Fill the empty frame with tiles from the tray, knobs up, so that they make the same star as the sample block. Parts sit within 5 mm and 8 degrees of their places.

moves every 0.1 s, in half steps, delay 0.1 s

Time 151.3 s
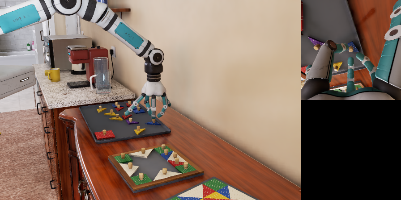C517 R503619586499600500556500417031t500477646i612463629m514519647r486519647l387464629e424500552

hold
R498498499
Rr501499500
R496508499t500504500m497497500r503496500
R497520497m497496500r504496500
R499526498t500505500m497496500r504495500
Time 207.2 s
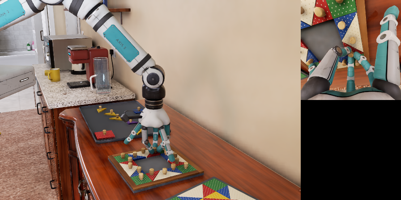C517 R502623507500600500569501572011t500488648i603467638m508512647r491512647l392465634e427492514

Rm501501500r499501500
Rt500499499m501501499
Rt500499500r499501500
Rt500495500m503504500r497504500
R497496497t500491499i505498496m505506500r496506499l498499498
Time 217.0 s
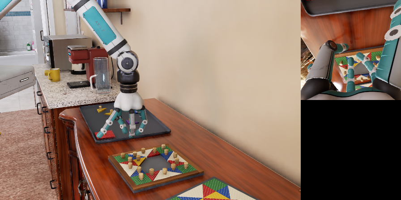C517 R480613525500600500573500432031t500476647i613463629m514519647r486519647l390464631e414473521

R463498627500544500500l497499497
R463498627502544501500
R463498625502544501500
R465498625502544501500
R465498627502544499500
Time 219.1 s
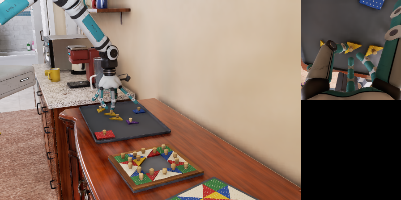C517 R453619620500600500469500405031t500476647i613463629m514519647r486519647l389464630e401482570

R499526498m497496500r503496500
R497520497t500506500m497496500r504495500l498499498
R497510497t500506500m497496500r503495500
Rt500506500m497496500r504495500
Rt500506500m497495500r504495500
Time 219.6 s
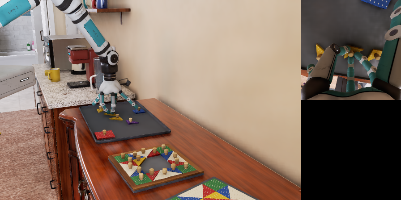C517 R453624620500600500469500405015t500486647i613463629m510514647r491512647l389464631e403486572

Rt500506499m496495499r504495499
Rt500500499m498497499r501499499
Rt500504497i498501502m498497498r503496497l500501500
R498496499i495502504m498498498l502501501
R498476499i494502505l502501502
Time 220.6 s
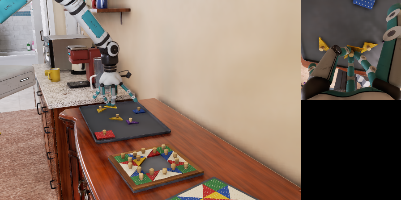C517 R455613615500600500469500405011t500487647i606466635m509511647r492511648l392465633e401479567

R542482393
R547494382500498500500
R548498379
R549498377498498499500
R549498377
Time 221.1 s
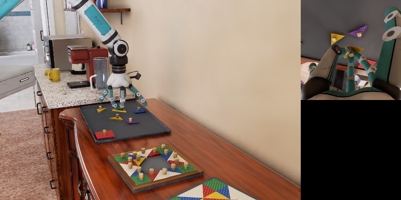C517 R468610585500600501470501405011t500487647i603467637m508511647r492511648l392465634e405473552

R548498379498498499500
R548498379500496500500
R549498377
R549498377498498499500
R548496379
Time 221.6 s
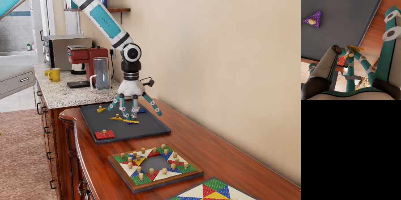C517 R482610552499600501473501404011t500487647i603467637m508511647r492511648l392465634e412474537

R546498378498498499500
R549498377
R549498377501498498500
R548500381
R542508392498498499500
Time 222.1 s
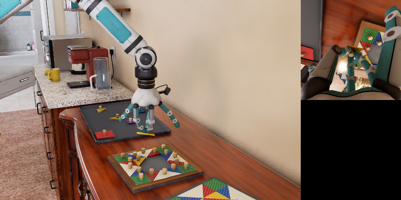C517 R497610519500600501474501403011t500487647i603467637m508511647r492511648l392465634e419479521

R536516406
R524522434
R514522460
R505512483
R500502494
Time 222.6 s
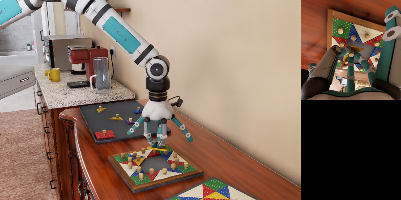C517 R505615500499600500475500403011t500487647i603467637m508511647r492511648l392465634e425489510

hold
hold
R498518501
R498534501
R496534501
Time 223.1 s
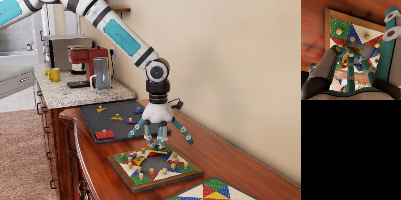C517 R505618500499600500475500403011t500487647i603467637m508511647r492511648l392465634e426490510

R498524499
R498514501
R499506504
R499500504
hold
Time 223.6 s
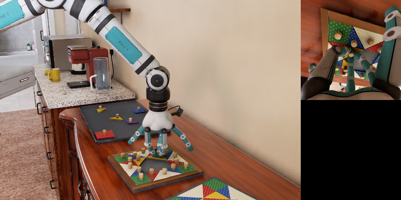C517 R505623501500600500475500403011t500487647i603467637m508511647r492511648l392465634e428494510

hold
hold
R497500497t500502499m499499499r501498499
Rt500501500m499500500r500499500
R498500499t500499500m500501500r500501500
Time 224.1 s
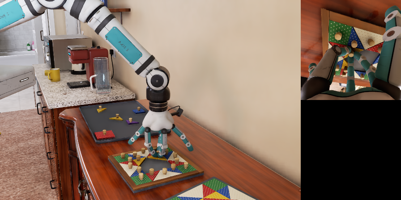C517 R505623501500600500475500403011t500487647i603467637m509511647r492511648l392465634e428494510

Rm501501500r499501500
Rt500499500m501501500
Rt500498500m501501500r499501500
Rt500495500m503504500r497505500
R497492497t500492500i505498497m505506500r494508499l497499498
R497476497t500492500i507498495m505506500r494508499l496499496
R496458501t500495499i507498494m503504499r497505499l496499496
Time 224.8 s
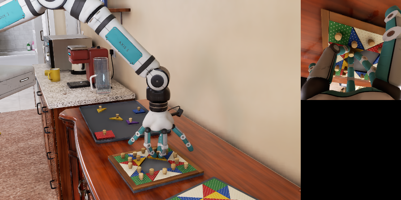C517 R505623501500600500475500403021t500482647i605466636m511515647r489515647l392465634e428494510

R490448514500496500500i504499496m501502500r499502500
R483454530500490500500i502499498
R469474556500482500500i504498496r500499500
R458492579500476500500
R450498598500472500500
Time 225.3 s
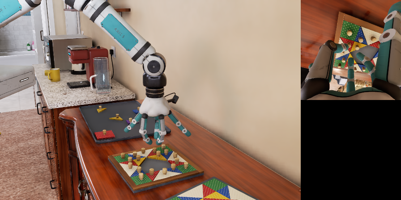C517 R502613508500600500482500402032t500477646i608465633m514519647r486520647l392465634e423485514

R446498607502470501500
R443498608502468501500i504499496
R441498608502468501500
R443498610500468500500
R443498610500468500500i502499498
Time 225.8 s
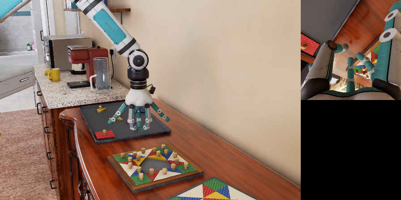C517 R487613537500600500511500401031t500477646i609464632m514519647r486519647l392465634e416477528

R443498610502466501500
R443498608502466501500
R443496608502468501500i504499496
R443496610502468501500
R443498610502468501500
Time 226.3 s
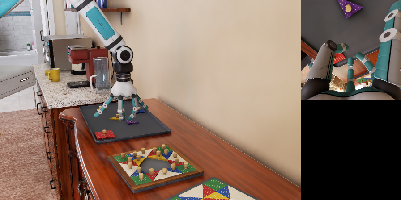C517 R472613567500600500542500409031t500477646i609464633m514519647r486519647l392465634e409473543

R443500610500468500500i503499498
R445498609500468500500
R445498609502468501500i503499497
R443498608502468501500
R443498610502468501500
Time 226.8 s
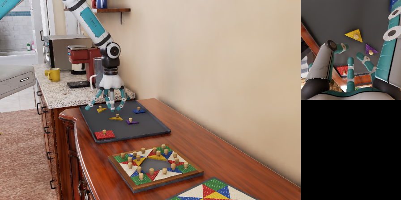C517 R456613598500600499567499426031t500477646i611464630m514519647r486519647l392465634e402473558

R443498610502468501500
R446500607502468501500
R449508596500472500500
R458518577500476500500
R472524552502484501500
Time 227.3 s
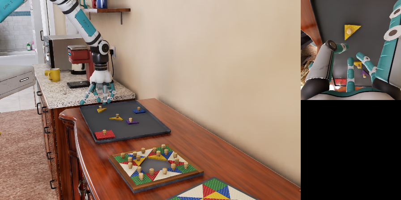C517 R441614627500600499586499449031t500477646i613463629m514519647r486519647l392465634e394479573

R483520528502490501500
R493510510
hold
R499498498
hold
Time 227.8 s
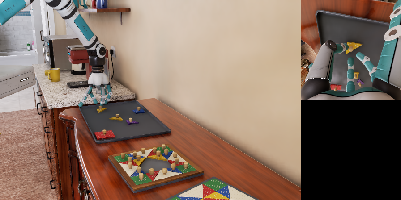C517 R437618635500600500590500457031t500477646i613463629m514519647r486519647l392465634e393483578

R498502499t500502500m498497500r502498500l495498495
R499516498t500504500m497495500r503496500
R499526498t500504500m496495499r503496500
R499524498t500504500m496495499r503496500l496499496
R498516499t500504500m496496500r503496500
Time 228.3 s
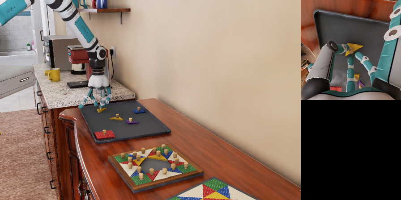C517 R437622635500600500590500457024t500480646i613463629m512516647r488516647l391464632e394485579

Rt500504500m497496500r503496500
Rt500504500m497496500r503496500
R499498498t500504501m497495500r504496500
Rt500504500m497496500r504495500
Rt500501499m499499499r501498499
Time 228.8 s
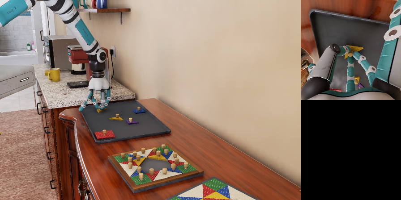C517 R437624635500600500590500457011t500485647i613463629m507510647r492511647l391465633e395487580

Rt500503497i498501502m498497497r502497497l498499498
R498494499i495502504r502498497l499500499
R498472499i494502505m498498498l500499500
R500452494500498500500t500503499i494502505l501500500
R503444482500494500500
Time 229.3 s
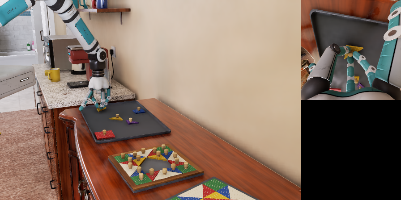C517 R437623636500600500590500457010t500486646i609465632m507509646r492510647l392465634e394485579

R510446465500490500500
R521456437500482500500i498501502l503501502
R530470411500474500500
R536484392500468500500
R541494383500466500500
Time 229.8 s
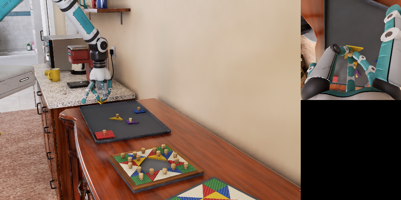C517 R442610623500600500595500470010t500486647i605466636m507510646r492510647l395465635e393475569

R542498379500464500500i500500499l501501501
R542498379498464499500
R540498378498464499500i500499500r501498499
R542498379498464499500
R540500378498462499500
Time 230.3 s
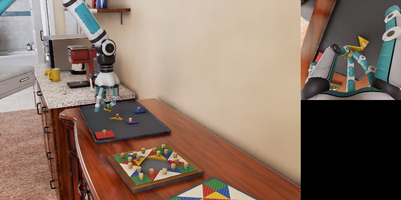C517 R453609593500600500600500499010t500486647i604467636m507510646r492510647l396466636e399469553

R540498378498462499500
R540498378500464500500i501500499m499498499
R542498379500464500500
R542498379498464499500
R541498381498462499500t500504498i499501500
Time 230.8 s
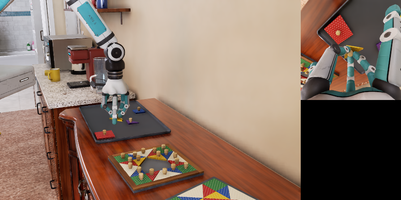C517 R466610557499600501593500537010t500486647i604466636m507510647r492510647l396467637e405468538

R541498381498462499500
R540498378499464498500
R540498378499464498500
R542498379498464499500
R542498379498464499500
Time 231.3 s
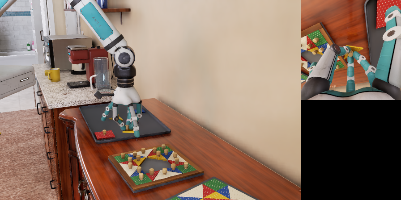C517 R479610524500600500575500566010t500486647i603467636m507510647r492510647l396467637e411470522

R542498379500462500500
R540498378500462500500
R539500382498464499500
R535508396499468498500
R529518415499474498500
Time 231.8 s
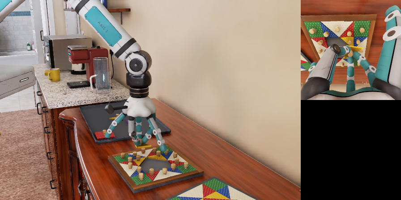C517 R491610492499600500547500588010t500486647i603467636m507510647r492510647l396467637e417479506

R519524441498482499500
R510522465498490499500
R502510486
hold
hold
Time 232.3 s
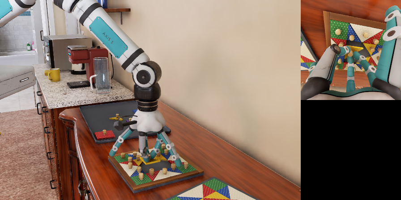C517 R497615477500600500534500594010t500486647i603467636m507510647r492510647l396467637e421487499

R498498499
R498504499
R496522501
R496534501500498500500
R498532501r502499499
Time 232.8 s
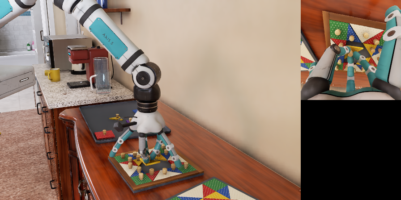C517 R497616477500600500534500594010t500486647i603467636m507510647r492510647l396467637e422488499

R496522499
R495510496
R495504494
R495502494
hold
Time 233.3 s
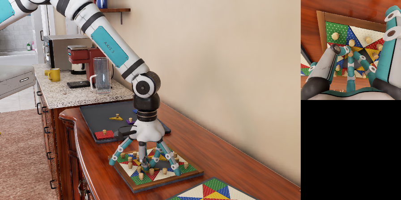C517 R496623477500600500533501594010t500486646i603467636m507510647r492511647l396467637e424491498

hold
R498500499500502500500m498498499
R498500499500504500500t500501500m499499500r501499500
R498500499t500499500m500500499r499500500
Rm501500500
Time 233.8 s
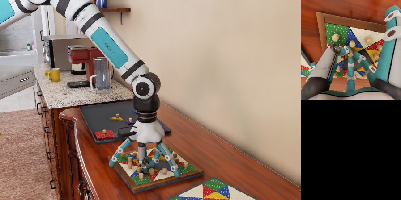C517 R496623477500600500535501594011t500486647i603467636m507510647r492511647l396467637e424492498

Rm501501500r499501500
Rt500499500m501501500
Rt500498500m501502500r499502500
R498490499t500494500i502499499m504506500r497505500l498499499
R498472499t500492500i505498496m505508500r495507500l495498496
R496456505501504498500t500494500i506498495l493498495
R491450516500512500500i506498495r497504500l494498495
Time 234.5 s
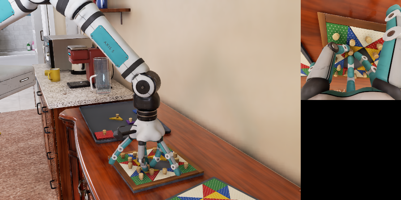C517 R496621477500600499535501594022t500480647i605466635m511515647r489515647l394466635e423490498

R488456534500526500500
R483476559500546500500i503499498l498499498
R476492583500564500500i502499498
R473498598502574501500
R471498606502580501500l499500499
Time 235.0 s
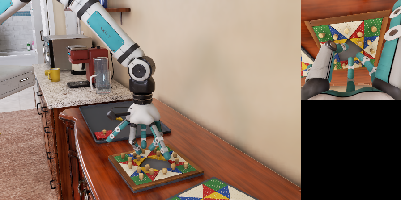C517 R492613490500600499564501577031t500477647i612464630m514519647r486519647l388464630e419481505

R468498607500584500500
R468498607500584500500
R469498606502582501500
R470498604502580501500
R470500602500580500500
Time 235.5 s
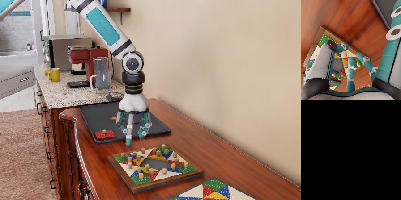C517 R484613519500600499599500510031t500477647i612463629m514519647r486519647l387464629e415475520

R472498602500580500500
R472498602502580499500
R470498602502580499500
R470498602502580501500
R470498602502580501500
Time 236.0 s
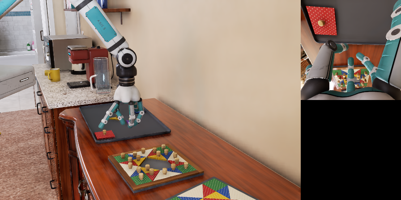C517 R477613548500600499580500439031t500477647i612463629m514519647r486519647l387464629e412473534

R470498604500580500500
R470498604500580500500
R470498602502580499500
R470498602502580499500
R470498602502578501500
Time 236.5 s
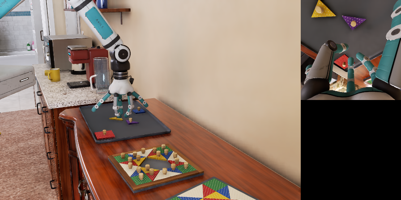C517 R469613577500600500516500401031t500477647i612463629m514519647r486519647l387464629e408473548

R472506596500574500500
R477516585500568500500
R482522561502550501500
R487522538502530501500
R491514516501514498500
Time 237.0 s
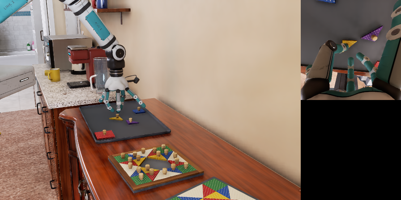C517 R462616601500600500455499411031t500477647i612463629m514519647r486519647l387464629e406479560

R495504503501504498500
hold
hold
R499512498t500502500m499498500r501498500
R499526498t500505500m497496500r503496500
